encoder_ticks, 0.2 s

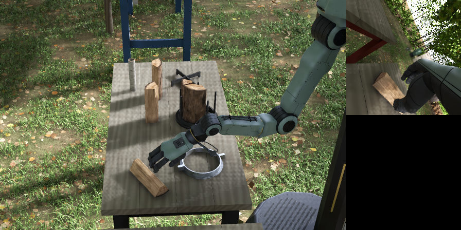R joints -57 17 91 -11 -55 -17, 479 541 104, 46 4 -89, 34 92 22, 60, tips 20 17 149, 27 97 150, 5 96 150, -16 96 145. Torso joints 601. Base. Camera -371 1708 1412, 46 -66 -59, -82 -57 0
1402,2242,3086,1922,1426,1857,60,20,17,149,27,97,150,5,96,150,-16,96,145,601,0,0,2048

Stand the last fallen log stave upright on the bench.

1460,2323,2996,2056,1357,1812,42,20,27,149,27,86,150,5,85,150,-16,85,145,601,0,0,2048
